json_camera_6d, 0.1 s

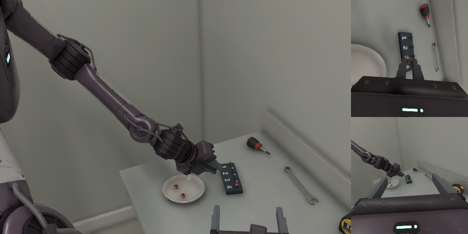R 142 190 804, 12 -46 88, 99 0 -13, 110. L 119 152 1218, 66 39 64, 73 -50 -46, 13. Camera 842, -6 -85 -52
{"right": {"position": [0.142, 0.190, 0.804], "rotation": [-0.057, -0.887, -0.459, 0.992, 0.003, -0.128], "gripper": 0.110}, "left": {"position": [0.119, 0.152, 1.218], "rotation": [-0.142, -0.774, 0.616, 0.734, -0.500, -0.459], "gripper": 0.013}}

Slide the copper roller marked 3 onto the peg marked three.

{"right": {"position": [0.142, 0.190, 0.804], "rotation": [-0.058, -0.887, -0.458, 0.992, 0.002, -0.129], "gripper": 0.110}, "left": {"position": [0.131, 0.152, 1.220], "rotation": [0.150, -0.889, 0.433, 0.715, -0.204, -0.668], "gripper": 0.000}}
